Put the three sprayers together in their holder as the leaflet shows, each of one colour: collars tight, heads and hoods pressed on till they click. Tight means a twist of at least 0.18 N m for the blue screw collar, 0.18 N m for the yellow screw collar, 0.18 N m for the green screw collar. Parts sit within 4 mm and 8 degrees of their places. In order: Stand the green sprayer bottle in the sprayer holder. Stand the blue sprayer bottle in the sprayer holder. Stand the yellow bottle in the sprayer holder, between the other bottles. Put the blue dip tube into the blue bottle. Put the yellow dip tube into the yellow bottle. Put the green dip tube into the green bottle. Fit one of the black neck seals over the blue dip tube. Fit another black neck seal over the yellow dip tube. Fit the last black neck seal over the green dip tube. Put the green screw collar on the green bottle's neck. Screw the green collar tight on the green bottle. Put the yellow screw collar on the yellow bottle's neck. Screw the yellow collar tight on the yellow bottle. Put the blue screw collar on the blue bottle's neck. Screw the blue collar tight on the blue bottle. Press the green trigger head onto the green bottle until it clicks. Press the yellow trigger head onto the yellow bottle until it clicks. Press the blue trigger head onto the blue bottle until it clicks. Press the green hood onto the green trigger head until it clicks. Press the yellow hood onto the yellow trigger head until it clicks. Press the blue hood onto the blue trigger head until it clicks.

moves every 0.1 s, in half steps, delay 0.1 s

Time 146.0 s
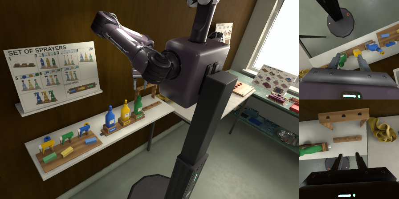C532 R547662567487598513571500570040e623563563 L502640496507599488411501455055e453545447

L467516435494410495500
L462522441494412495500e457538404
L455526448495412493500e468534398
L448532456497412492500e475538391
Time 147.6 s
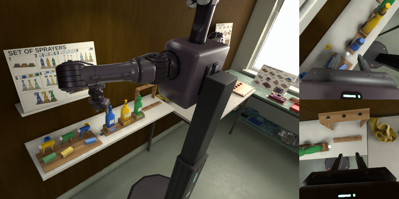C532 R547662567487598513571500570040e624563563 L445680477503593537600499492055e446575388

L426574525506436503500
L432576530506446503500
L439578531506458503500
L449578532504470504500e501550571
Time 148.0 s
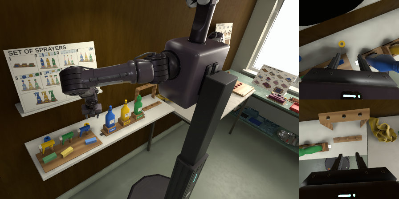C532 R547662567487598513571500570040e624563563 L428697482485592537593499538055e445585399

L459572530503480503500
L474554525501490501500
L490534517
L499516510
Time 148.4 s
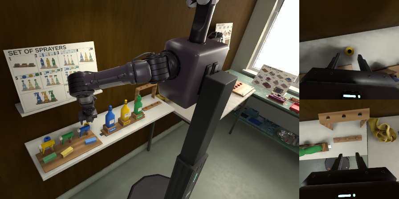C532 R547662567487598513571500570040e624563563 L420711487479591536587500550055e446594410

hold
hold
hold
hold
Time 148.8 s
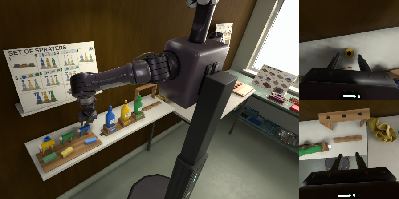C532 R547662567487598513571500570040e624563563 L420712488479591536587500550055e446594411

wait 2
L501498501
hold
L501498499
hold
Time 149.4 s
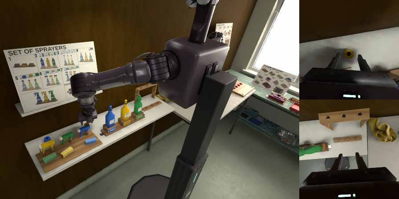C532 R547662567487598513571500570040e624563563 L420712488479591536587500550055e446594411

hold
L500506500
L499516501
L497526506
L498530509
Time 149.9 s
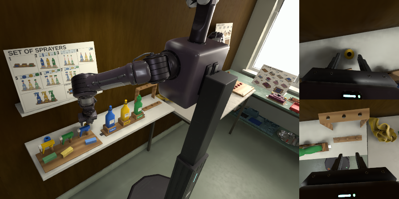C532 R547662567487598513571500570040e624563563 L419716489479591537587500550055e447597414

L496526507
L497516506501498501500
L500506503
hold
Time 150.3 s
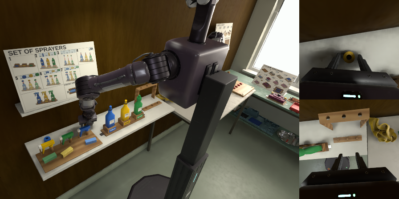C532 R547662567487598513571500570040e624563563 L418720491479591537586500550055e449600417

hold
L503500497500500500460
L501500499500500500460
L501498499500500500460
hold
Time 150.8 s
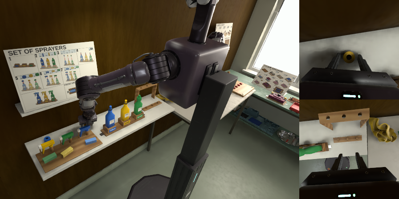C532 R547662567487598513571500570040e624563563 L418720491479591537586500550055e449600417

hold
L500498497500500500461
hold
hold
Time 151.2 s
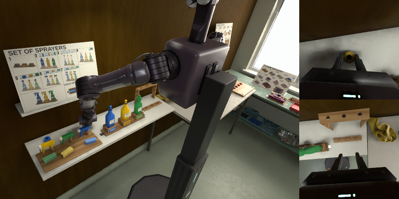C532 R547662567487598513571500570040e624563563 L418720491479591537586500550035e449600417

L501496499
L505484494
L509466487e488474484
L516440479500502500500
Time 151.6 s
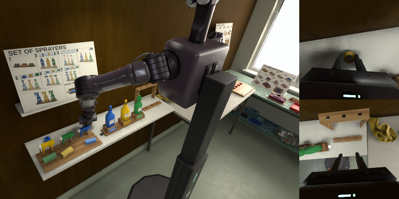C532 R547662567487598513571500570040e624563563 L419717490479591537586500550035e447597414

L526418472
L535404470500502500500
L543400471500504500500e493446437
L548402476500506500500e497448443
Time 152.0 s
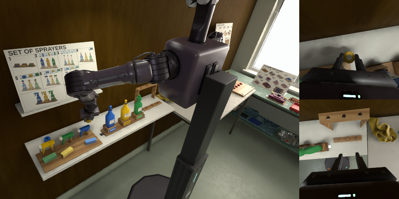C532 R547662567487598513571500570040e624563563 L426697484479590537587500549035e445585399

L554404479500506497500e503454446
L560408482499508499500e508462450
L566412484500508500500e511470458
L572414487500508500500e510474463
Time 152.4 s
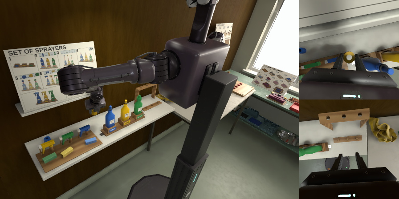C532 R547662567487598513571500570040e624563563 L441674480482590539590500543035e446576387

L577420489499508499500e506478476
L585426496499508499500
L592434503500508500500
L598450511500510500500
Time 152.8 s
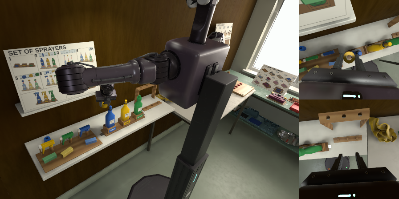C532 R547662567487598513571500570040e624563563 L457660479484590540592500538035e447572383

L600464524500510500500
L596486544500510500500e469502602
L585506564499512499500e472510629
L559522584499512499500e485520630
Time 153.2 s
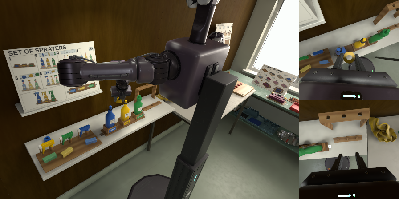C532 R547662567487598513571500570040e623564563 L479658491488591540596500529035e442573403

L537532593500508500500e499524620
L517532594500506500500
L501528588
L493520561
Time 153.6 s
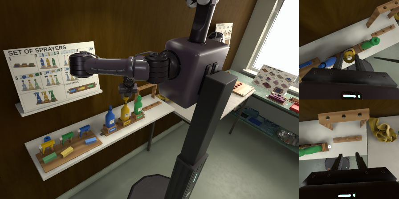C532 R547662568487598513571500570040e624563563 L481665512489591540597500526035e443578426

L492510533
L495502514
L497500506
hold
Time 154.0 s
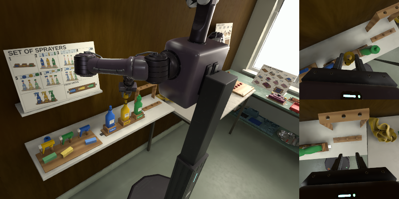C532 R547662567487598513571500570040e624563563 L480666515489591540597500526035e444580430

hold
hold
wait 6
L498500496
hold
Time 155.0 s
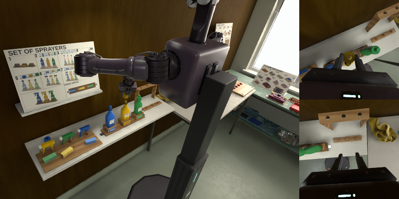C532 R547662567487598513571500570040e624563563 L480666515489591540597500526035e444580430

hold
hold
L502500489501500501500
L505504480
L506506476
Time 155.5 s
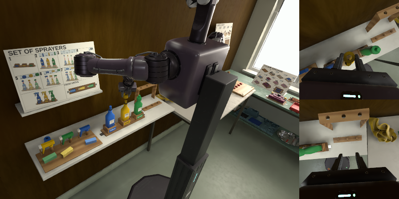C532 R547662567487598513571500570040e624563563 L480666514489591541597500526035e444580428

L506506473503500500500
L504506474
L505506480
L502506489
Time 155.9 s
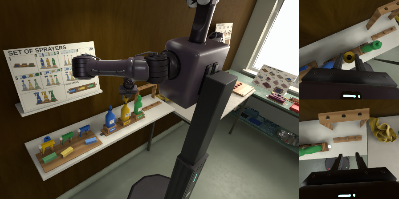C532 R547662567487598513571500570040e624563563 L481668509489590542597500526035e443581424

L501506496
L501508499
L501512499
L500516497e502500507
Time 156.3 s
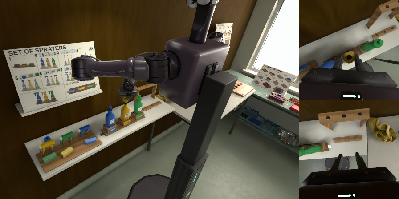C532 R547662567487598513571500570040e624563563 L482670509489590542597500526035e443582424

L500520497e503506506
L500522497e503510503
L500522497
L500516497
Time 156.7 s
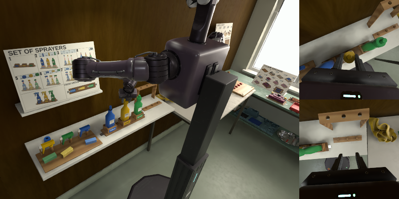C532 R547662567487598513571500570040e624563563 L482675509489590542597500526035e444584425

L501510496
hold
L500502497
hold
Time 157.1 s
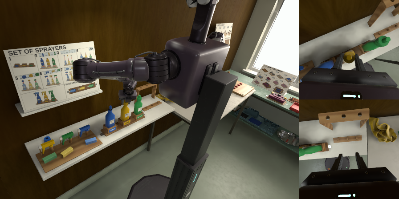C532 R547662567487598513571500570040e624563563 L482676509489590542597500526035e444584425

hold
L500502497500500500511
hold
hold
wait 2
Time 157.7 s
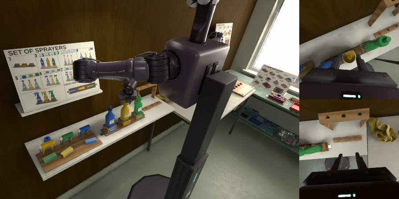C532 R547662567487598513571500570040e624563563 L482677509489590542597500526046e444585425

hold
L500498497497502500500
L500498497491502498500
L500498497481500494500
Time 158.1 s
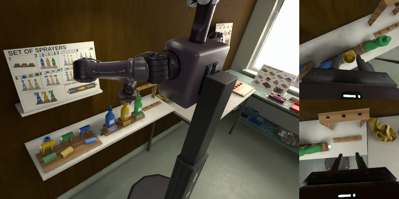C532 R547662567487598513571500570040e624563563 L482677509490591539597500525046e444584426

L500500497467500492500
L500500497460500491500
L501500496458498489500
L503500494464498492500
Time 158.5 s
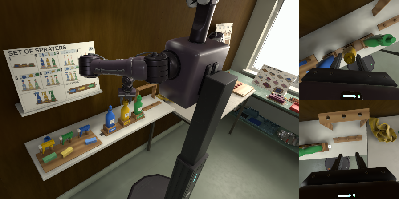C532 R547662568487598513571500570040e624563563 L481677508497599513597500526046e447583440

L503498494474500493500
L501498493486500495479
hold
hold
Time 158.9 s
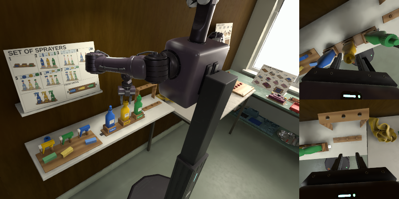C532 R547662567487598513571500570040e624563563 L482677508500600500597500526046e450583446

hold
hold
hold
hold
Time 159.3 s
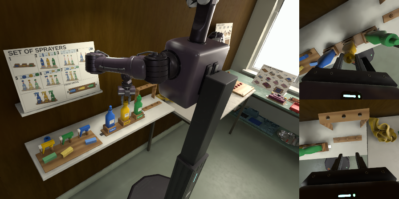C532 R547662567487598513571500570040e624563563 L482677508500600500597500526035e450583446

hold
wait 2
L501500499500526500500e502488510
L501500499500554500500
L500500497501578501500
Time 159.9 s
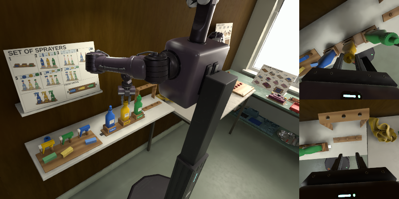C532 R547662567487598513571500570040e624563563 L482677508500600500599500512035e450581447

L500500497501596501500
L499500499500606500500e504474514
L499500499500608500500
L500500497501608501500
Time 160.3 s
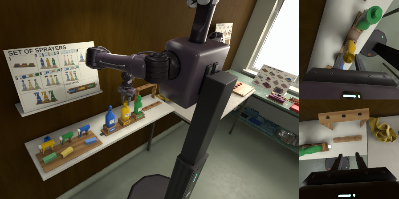C532 R547662567487598513571500570040e624563563 L482677508500600500582500443035e451575449

L500500497501608501500e506466517
L500500497501608501500
L500500497501608501500
L500500497501606501500
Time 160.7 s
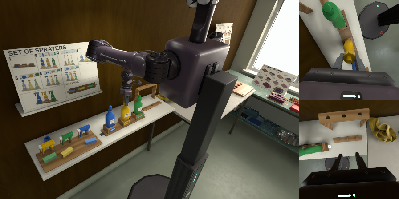C532 R547662567487598513571500570040e624563563 L482677508500600500514500401035e452569452

L500500497500606500500
L500500497500608500500e515466522
L500500497501608501500
L498500496501608501500
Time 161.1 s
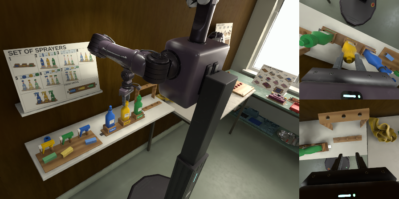C532 R547662567487598513571500570040e624563563 L482677508500600500430500428035e454562456

L498500496501608501500e510488512
L498500496501608501500e508496510
L498500496501606501500e505502507
L498500496500606503500e500504500
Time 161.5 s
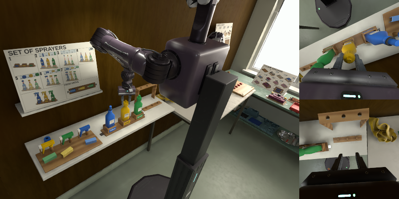C532 R547662567487598513571500570040e623563563 L482677508501600500400501492035e455559457

L498500496500608503500e501502501
L498500496500608503500e505498507
L499500499501604501500e505500507
L499500499501586501500e503506506
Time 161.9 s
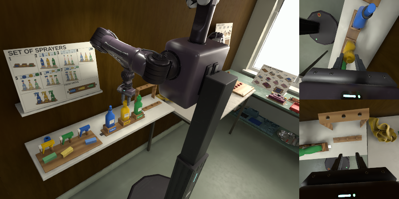C532 R547662567487598513571500570040e624563563 L482677508500600500432500574035e455559457

L497500497501564501500
L497500497500536500500
hold
hold
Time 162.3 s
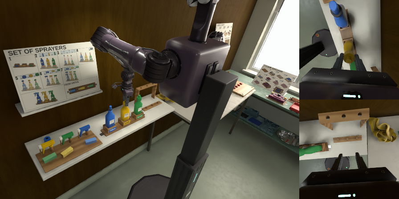C532 R547662567487598513571500570040e623563563 L482677508501600500458500591035e456558457

L500500497501500501511
hold
hold
hold
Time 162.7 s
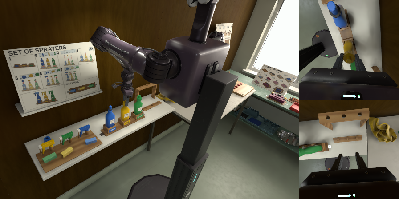C532 R547662567487598513571500570040e623563563 L482677508500600501458500591043e456558457

L501498499500494500500
L501498499500474500500
L500498497500450500500
L501498496500422500500
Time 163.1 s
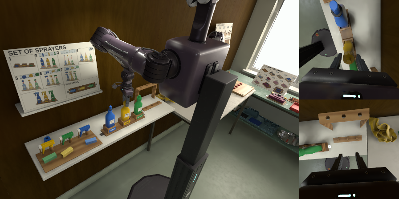C532 R547662567487598513571500570040e623563563 L482677508500600500441500581046e455560457

L501500496500402500500
L500500497500394500500
L500498497500392500500
L500498497500392500500
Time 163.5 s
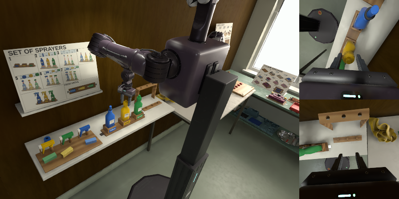C532 R547662567487598513571500570040e623563563 L482677508500600500404500526046e452567453

L500500497500394500500
L500500497500394500500e497530492
L501500496500392500500
L501498496500392500500
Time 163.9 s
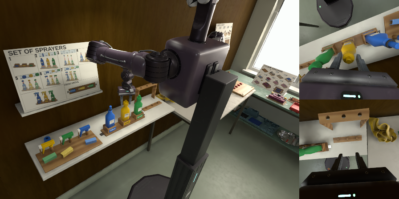C532 R547662567487598513571500570040e624563563 L482677508500600500420500439046e451574450

L500498497500392500500
L500500497500392500500e501524496
L500500497500394500500
L500498497500394500500
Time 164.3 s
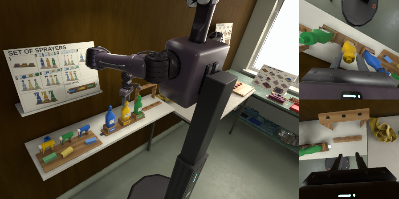C532 R547662567487598513571500570040e624563563 L482677508500600500490500401046e450580447

L501500496500392500500e503520497
L501500496500392500500e501504501
L500498497500392500500e500500500
L500498497500392500500e502498504
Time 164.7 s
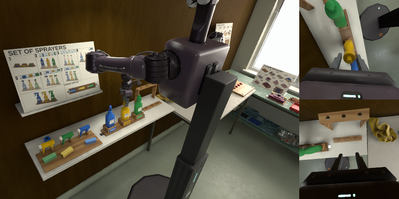C532 R547662567487598513571500570040e624563563 L482677508500600500566500425046e450582446

L500498497500394500500
L501498499500394500500e502498504
L500500497500396500500
L500498497500414500500e502496504
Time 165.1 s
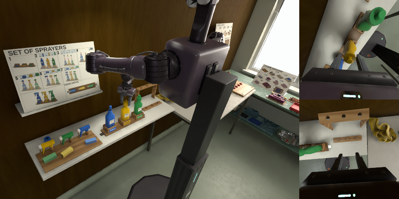C532 R547662567487598513571500570040e624563563 L482677508500600500599500486046e450583446

L500500494500434500479e500488506
L500498497500464500500
hold
hold
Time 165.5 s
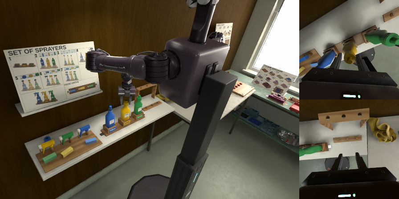C532 R547662567487598513571500570040e624563563 L482677508500600500597500526046e450581447

hold
hold
L501500496503504500500
L501500496501524501500
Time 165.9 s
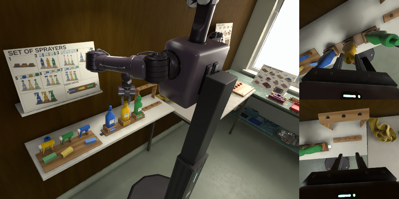C532 R547662567487598513571500570040e624563563 L482677508500600500597500525035e450581447

L500500497500550500500
L500500497500578500500
L500500497500598500500e502474513
L500500497500606500500
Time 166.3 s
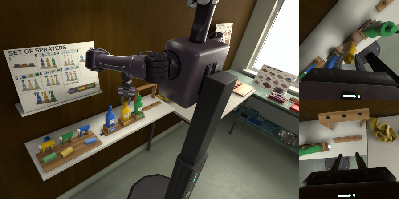C532 R547662567487598513571500570040e624563563 L482677508500600501598500480035e450578448

L500500497500608500500
L500500497499608501500e506468517
L500500497499608501500
L498500496500606500500
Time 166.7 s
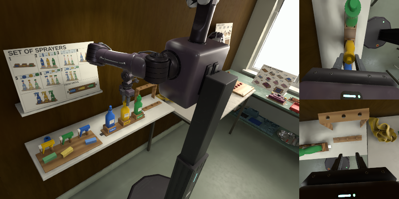C532 R547662567487598513571500570040e624563563 L482678508500600500544500410035e451571451

L498500496500608500500e508470518
L498500496501608501500
L498500496500608503500
L500500497499608501500e517468523
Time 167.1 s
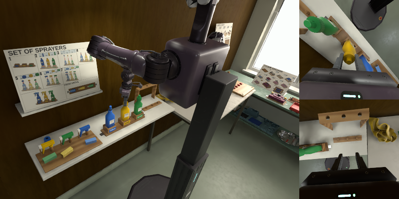C532 R547662567487598513571500570040e624563563 L482678508500600501474501403035e453565454

L500500497499608501500
L500500497500608500500e512478514
L498500496500606500500e508494510
L498500496500606503500e503502506
